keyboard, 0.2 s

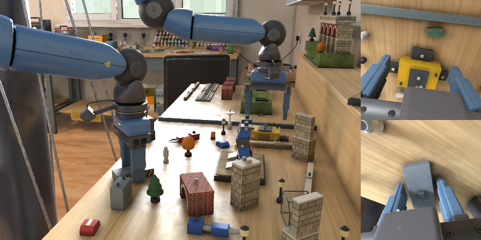R -103 322 700, 0 100 -1, 47 0 -88, 50. L 248 274 980, 0 100 0, 96 0 -29, 93. Base. Camera 1138, 0 29 96, 100 0 0

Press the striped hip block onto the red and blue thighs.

R> x40
